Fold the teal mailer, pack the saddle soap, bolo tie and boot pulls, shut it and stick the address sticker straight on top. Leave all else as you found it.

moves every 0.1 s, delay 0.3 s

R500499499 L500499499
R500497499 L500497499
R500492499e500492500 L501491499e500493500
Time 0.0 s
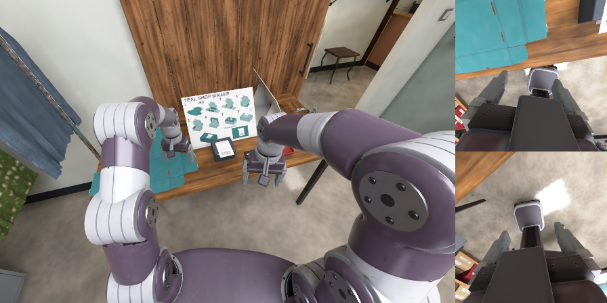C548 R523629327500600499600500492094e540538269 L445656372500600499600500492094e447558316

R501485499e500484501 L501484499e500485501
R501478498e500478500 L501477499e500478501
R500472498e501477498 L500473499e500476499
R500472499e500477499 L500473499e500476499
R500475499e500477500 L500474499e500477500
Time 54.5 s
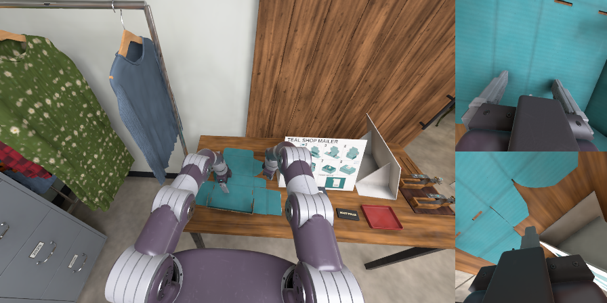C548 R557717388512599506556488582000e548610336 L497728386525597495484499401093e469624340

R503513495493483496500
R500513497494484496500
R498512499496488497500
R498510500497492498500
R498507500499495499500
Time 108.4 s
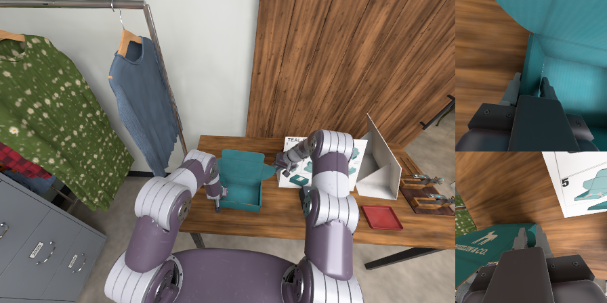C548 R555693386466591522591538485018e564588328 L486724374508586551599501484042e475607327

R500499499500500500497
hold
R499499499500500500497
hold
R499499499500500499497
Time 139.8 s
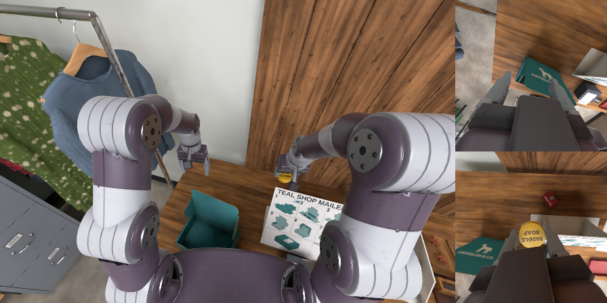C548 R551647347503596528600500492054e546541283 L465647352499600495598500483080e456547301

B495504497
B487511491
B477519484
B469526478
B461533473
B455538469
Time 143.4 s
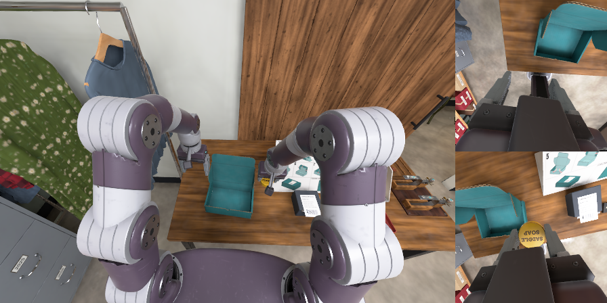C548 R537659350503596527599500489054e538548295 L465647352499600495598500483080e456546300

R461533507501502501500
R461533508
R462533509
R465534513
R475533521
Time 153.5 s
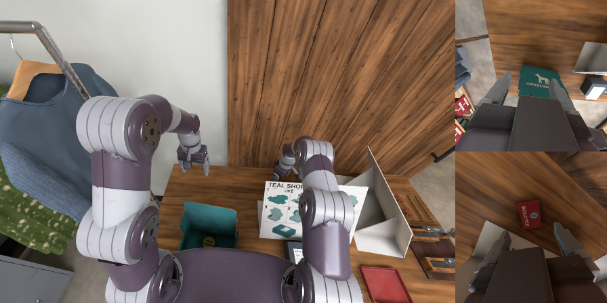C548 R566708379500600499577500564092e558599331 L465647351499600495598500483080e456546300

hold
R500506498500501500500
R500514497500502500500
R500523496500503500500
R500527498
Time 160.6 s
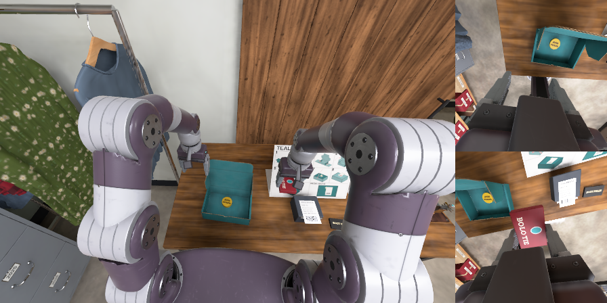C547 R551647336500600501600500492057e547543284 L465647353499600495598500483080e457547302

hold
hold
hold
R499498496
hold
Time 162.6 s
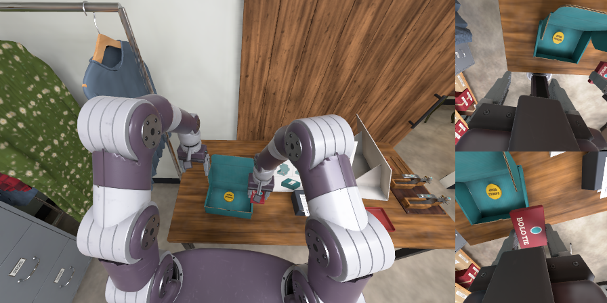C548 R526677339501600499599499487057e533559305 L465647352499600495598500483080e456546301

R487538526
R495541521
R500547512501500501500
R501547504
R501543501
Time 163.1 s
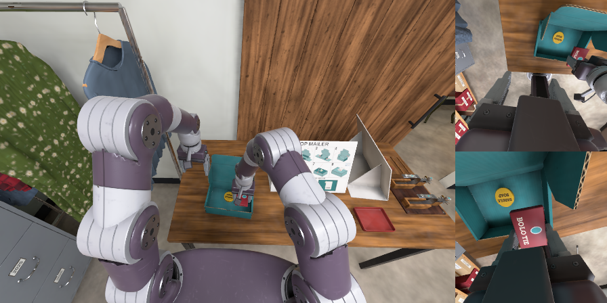C548 R513698347501600499599499486057e523578317 L465647352499600495598500483080e457546301

R500535499
R500528499
R501520499
R501513499501500500510
R501505500501500500509
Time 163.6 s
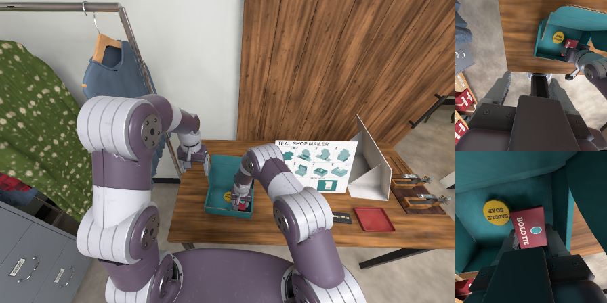C548 R512721350500600499599499485057e521599325 L465647352499600495598500483080e457546300

R500501499
hold
hold
hold
R501489499 L495506499
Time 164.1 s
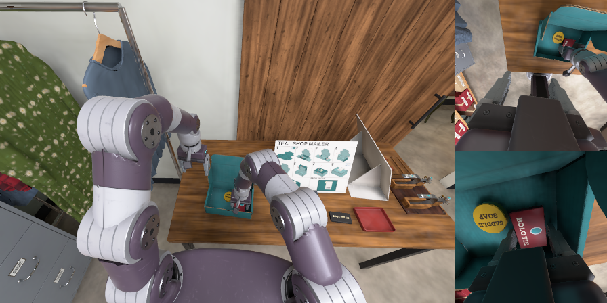C548 R512727350500600500599500485066e521605326 L465647352499600495598500483080e457546300

R501478499 L489513498
R500466500 L483521498500499500500
R500459499 L479525499
R500454499 L475530499501499500500
R500455499499499500500 L473534499501499500500
R500462499499494500500 L472536498
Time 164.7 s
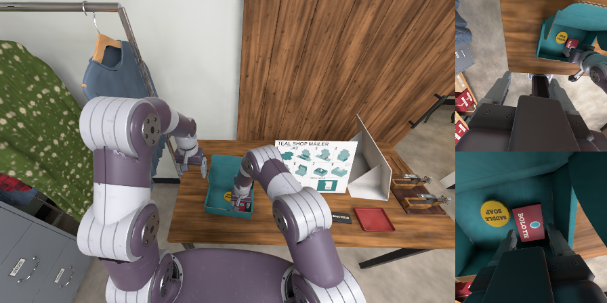C548 R512719350500600500599500485066e521597324 L461652352499600494599500483080e455548303

R503469499499488500500 L472535499
R513473498499484500500 L474532499501499501500
R525473496500484500500 L477529499
R540479494500484499500 L481524499
R550487493500484499500 L486518498
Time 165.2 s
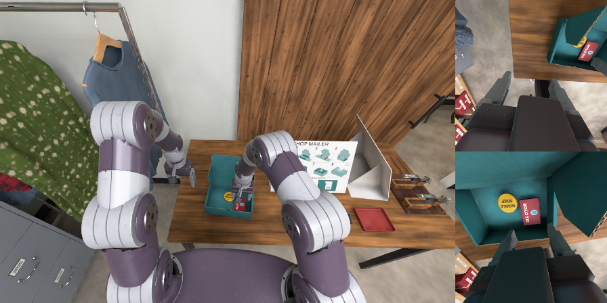C548 R512700350500600500600500491066e523580318 L449668352500600494599499484080e449556313

R556494493499484499500 L492509499
R557497493499484499500
R557498492500484499500
R556499492500484499503
R556500492500484499500
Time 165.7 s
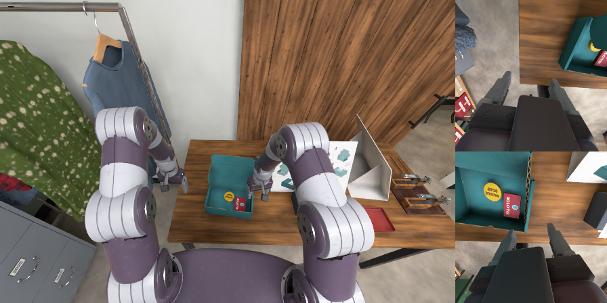C548 R533690348500600500597500523066e537571315 L438682351500600495599500485080e443564319

R556500492500484499505 L500500499
R557499492500484499500
R557499493500484498500
R557500493500484498500
R556500493500484498504
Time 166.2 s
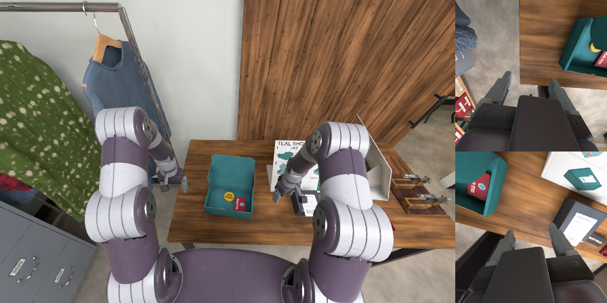C548 R561690344499600500586501550072e556569313 L438682352499600495599500485080e443564319

R556500492500484499500
R556499492500484499500
R557499492500484499500
R556500492500484498505
R555500492500484498500
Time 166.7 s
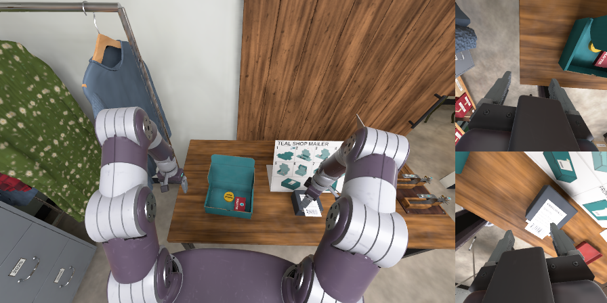C548 R589690341499600500568501573076e573572309 L438682352499600495599500485080e443564320

R555501493500484499500
R556503493500484499500
R555507492500484498500
R552515493500484498500
R546523494500485499503
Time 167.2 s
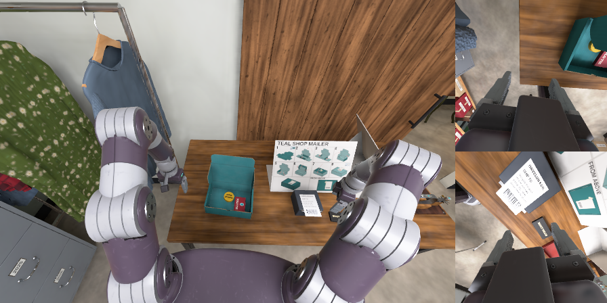C548 R618690337499600500544500590081e589578304 L438682352499600495599500485080e442564320

R531531495500487499500
R516536497500491499500
R505534498500495498500
R501526499
R499514500501500499500
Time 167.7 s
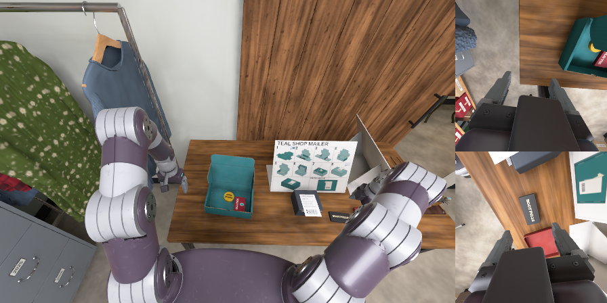C548 R641697334499600500521500598084e602594302 L438682352499600495599500485080e442564320

R499505500
hold
hold
hold
hold
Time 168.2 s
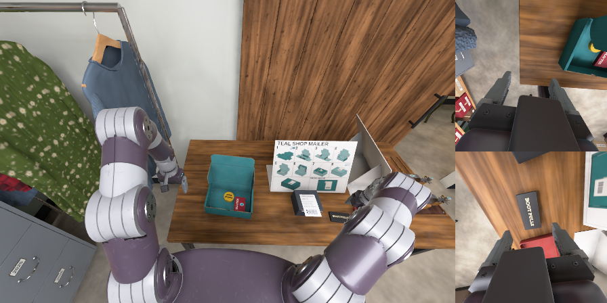C548 R643711334500600500514500599084e604604303 L438682352499600495599500485080e442564319

R499498499 L498499500
R498498499
hold
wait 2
R498506501
R496513502
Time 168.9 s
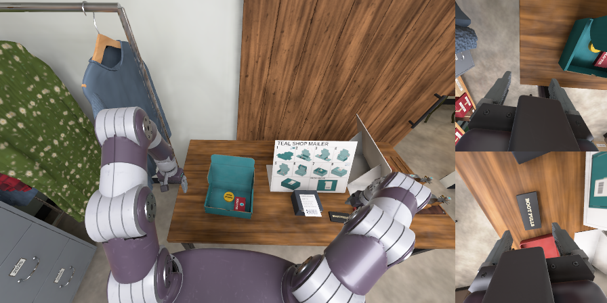C548 R643711334500600500514500599084e604604303 L437682352499600495599500485080e442564320

R496522501
R497526500
R498527500
R499523500 L499500499
R499517499
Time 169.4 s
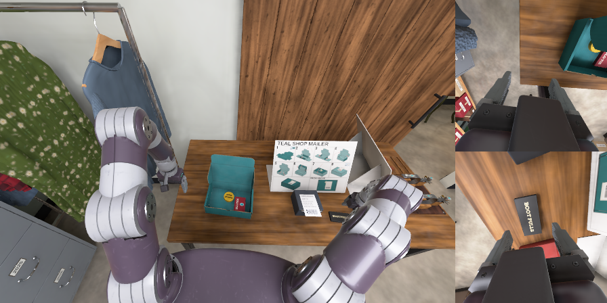C548 R642718335500600500514500599084e604609304 L437682352499600495599500485080e442564320

R499511499
R499506499
hold
hold
R499498499500500500460
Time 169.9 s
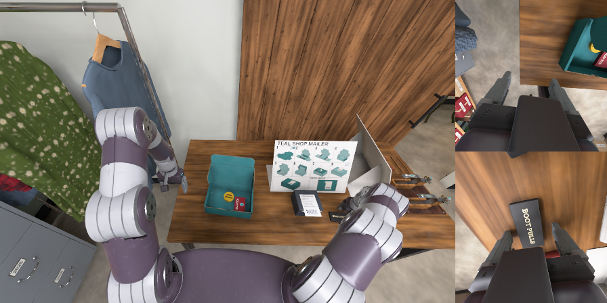C548 R642728335500600500514500599084e605619304 L437682352499600495599500485080e442564320

R499498499500500500460
R500498499500500500460
R499499499500500499460
R499499499500500499490
R499499499500500500490
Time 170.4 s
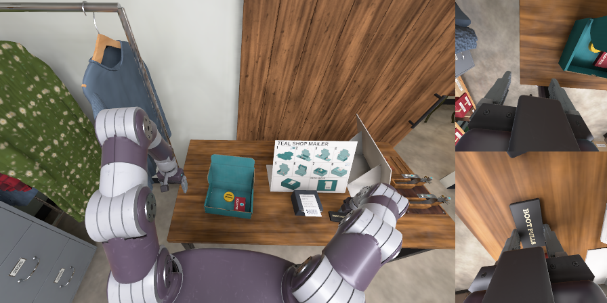C548 R642728335500600500514500599049e605620304 L437682352499600495599500485080e442564320

R499499499500500500490
hold
hold
hold
hold
R499489499
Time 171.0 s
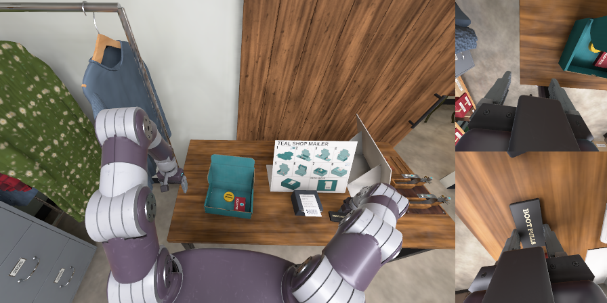C548 R642728335500600500514500599049e605620304 L437682352499600495599500485080e442564320

R499480499
R500474500
R499472499500501500500
R498465499500504501500
R496458499500509501500
R489454499500514501500
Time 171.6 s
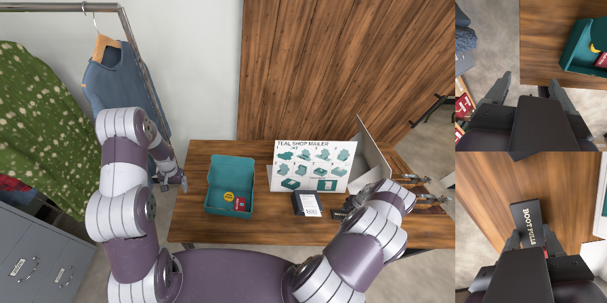C548 R642721335501600500514500599049e604614304 L437682352499600495599500485080e442564320

R478454498500517500500
R464462497500518500500
R453472496499518501500
R448482496499519502500
R446488496500519502500
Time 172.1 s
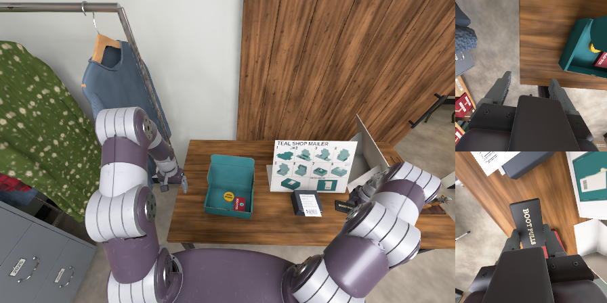C548 R637702335501600501532499595049e600593303 L437682352499600495599500485080e442564320

R444492496500519501500
R443494496500519501500
R443497496500519501500
R444499496500519501500
R444499496500519501500e472489510 Le500500499
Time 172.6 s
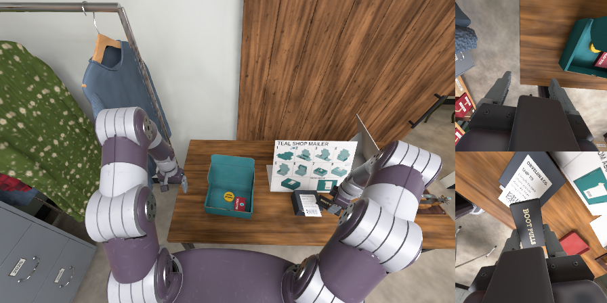C548 R612692333501600500562499579049e586576304 L437682352499600495599500485080e442564320

R443499497500519502500
R443500497500518502500
R444500497500518501500
R444500498500519501500
R443500499501519502500
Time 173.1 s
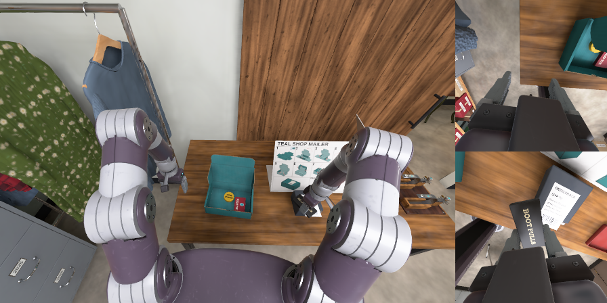C548 R583692332501600500585499553049e571570308 L437682352499600495599500485080e442564320

R443500499501519502500
R444500499500519501500
R444501501500519501500
R443502502500519502500
R443502503500518502500
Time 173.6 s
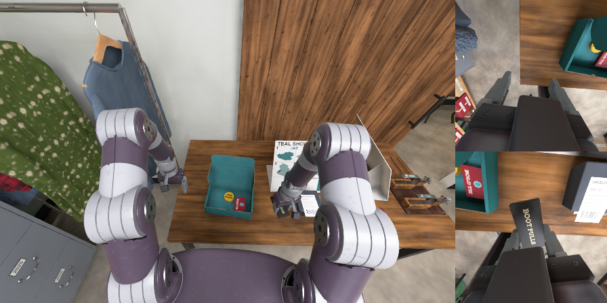C548 R552692332501600500598499519049e552568311 L438682352499600495599500485080e443564320

R444502504500517502500
R444502507500511502500
R444502508
R445503511
R446504514
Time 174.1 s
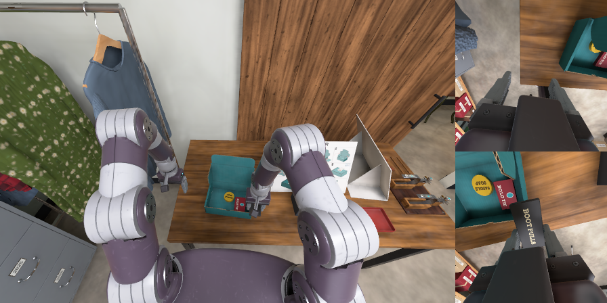C548 R524693334501600500599499487049e531569312 L438682352499600495599500485080e443564319

R449505519
R453506524
R460507527
R467508528
R476506524
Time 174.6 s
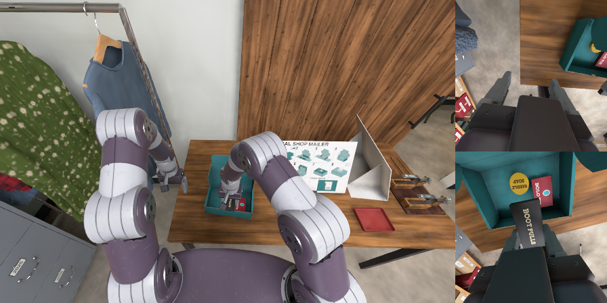C548 R497696342501600499599499486049e515576312 L438682352499600495599500485080e443564320

R482505518
R490502510
hold
R500499500
hold
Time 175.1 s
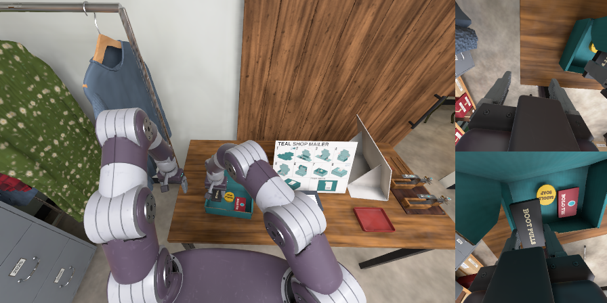C548 R483700354500600499599500486049e507588316 L438682352499600495599500485080e443564319

R501501499
R500508499
R500517499
R500527500
R501534500
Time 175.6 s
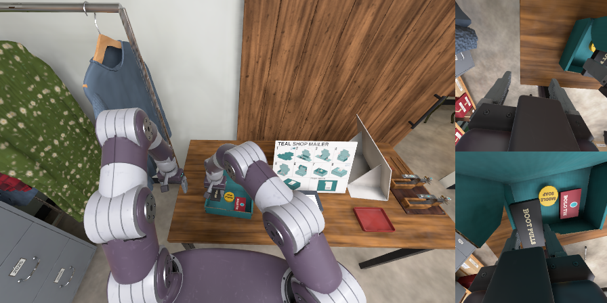C548 R483700355500600500599500486049e507589317 L438682352499600495599500485080e443564319

R501538499
R501537499
R501532499
R501525499
R501517499
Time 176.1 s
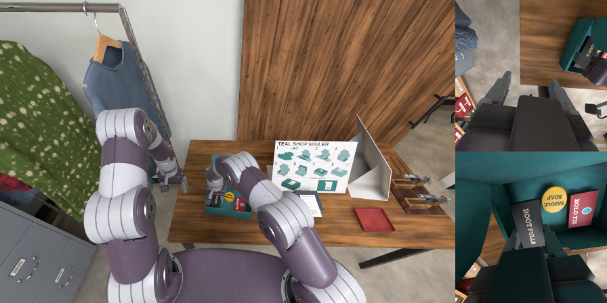C548 R482717355500600499599500486049e505601320 L438682352499600495599500485080e443564319

R501511499501500500510
R501505499501500500509
hold
hold
hold
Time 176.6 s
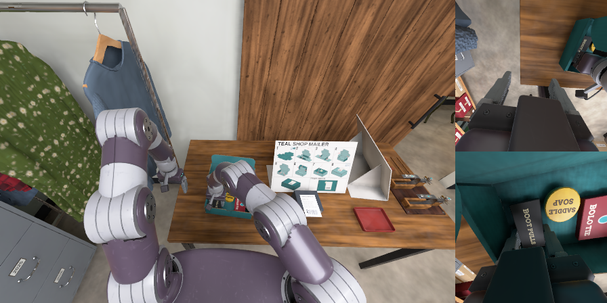C548 R483728355500600500599500486059e504612321 L438682352499600495599500485080e443564319

hold
hold
hold
R502499499
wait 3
R501490499 L508497506501499500503
R501479499 L515496514501499500504
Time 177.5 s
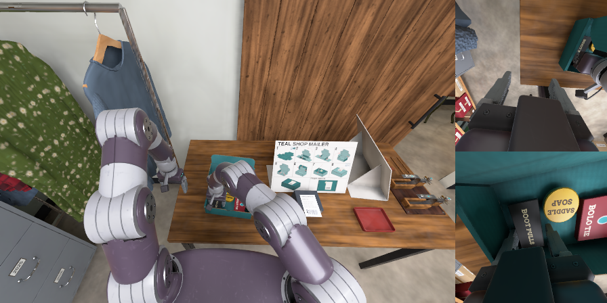C548 R483728355500600500599500486058e504613321 L438682352499600495599500485080e443564319

R501466499 L522495522502500500500
R501458499 L526495528
R501454499 L526495536502500499500
R503454498 L524496542502500499505
R514462495 L519498547503500499500
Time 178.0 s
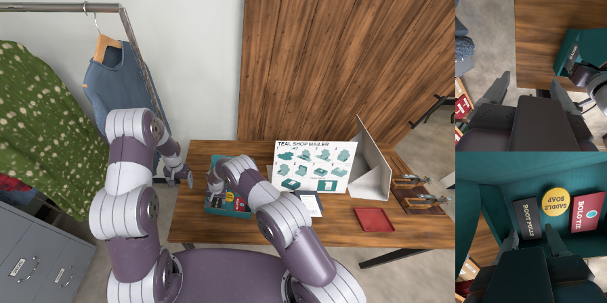C548 R483718355500600501599500486058e505605320 L444681359499600497599500486084e446565321

R527471492501500499500 L515500549
R536474489 L512501550503500500500
R539471488501500499500 L511501549503500500504
R536470489501500499500 L513501545
R531470490502500499500 L516501540503500499500
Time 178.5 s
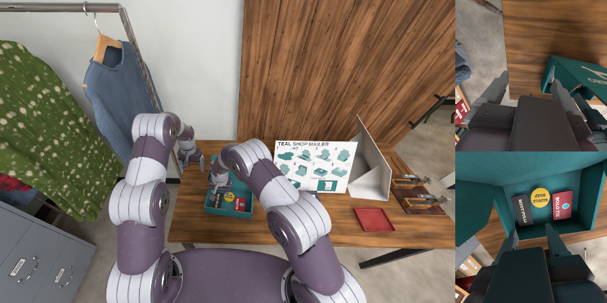C548 R490698353500600502599500486058e509586316 L455681382500600499599500486089e453575329

R527466492501500499504 L524501525
R523458494501500499500 L536500504503500500500
R517453496502500499503 L542499488503500500500
R512450498502500499500 L539497481503500500500
R507449502501500499503 L531497482
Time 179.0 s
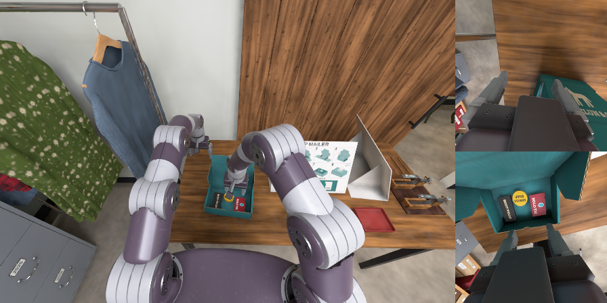C548 R506682348500600505599501486062e521569309 L464682401501600502599500486093e457591338

R503449508501500499500 L523499486501501499500
R502455518501500499504 L514500492
R504463530502500499500 L506500496
R506477540502500499504
R507492546502500499500
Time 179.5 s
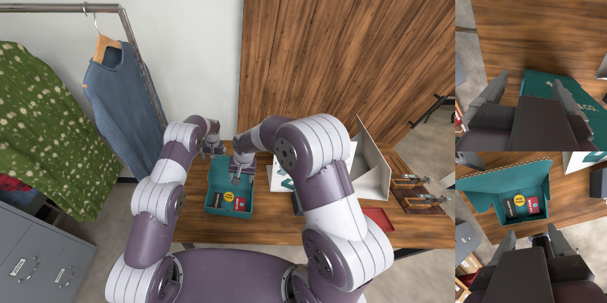C548 R510659350501600509599501486068e528553298 L479681394500600505599500486093e466585334

R506504546
R505510540503500500500
R505511531
R504510522 L500498498
R502508513
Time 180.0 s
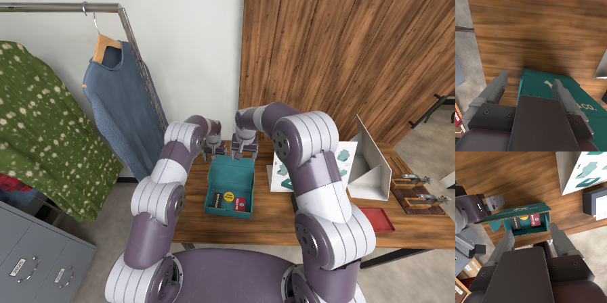C548 R513649370502599511599500486076e529558305 L481682393501600505599500485093e467585333

R501505505
R500501501e500504502 Le501499503
hold
hold
hold
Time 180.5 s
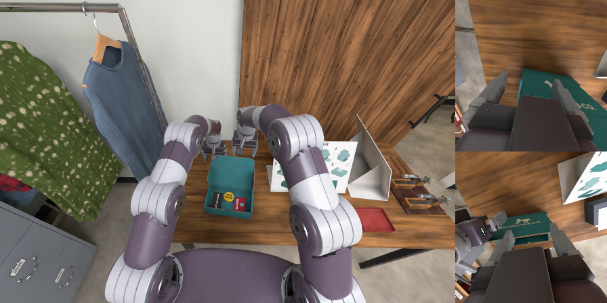C548 R514655380502599513599500486076e529565313 L481681393501600505599500485093e467585333

hold
hold
L502498499
R500499498
hold
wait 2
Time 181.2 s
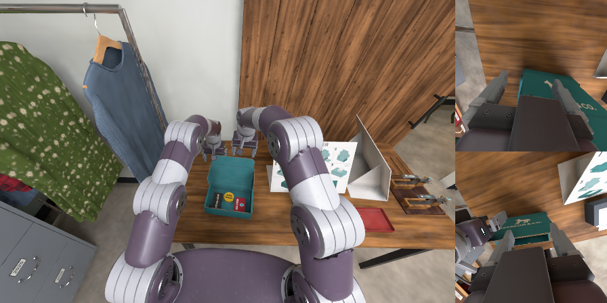C548 R514655380502599513599500486076e529566313 L481682393501600505599500485093e467584334

R499505492500501500500
R498511485
R497512482
R498509483
R498516481
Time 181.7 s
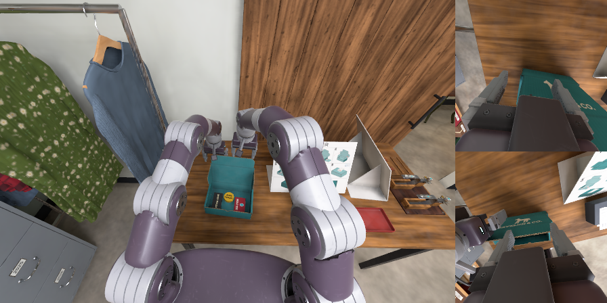C548 R514657378502599513599500485076e529565312 L482682393501600505599500485093e467584334

R498523481 L501501499
R498531480 L507507496
R498535482 L513514492
R498528485 L517516489
R498525481 L517516485
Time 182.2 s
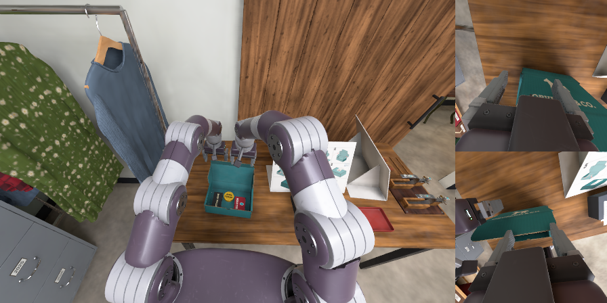C547 R512659372502599515599501485076e528563310 L482682394501600505599500485093e467585336

R496524470499500500500 L511521478
R494524460497500500500 L505523476
R494523461 L499517475
R495524468 L497509477
R496526473 L497505479
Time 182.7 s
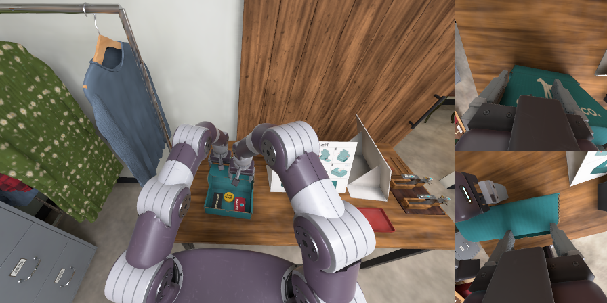C548 R511676358502599512599500485077e525566308 L489692385501600505599500485093e472587333

R497528476 L498506481
R498528480 L498508483
R498527484499500500500 L498508486
R499525489 L499509488
R499522493 L499509490
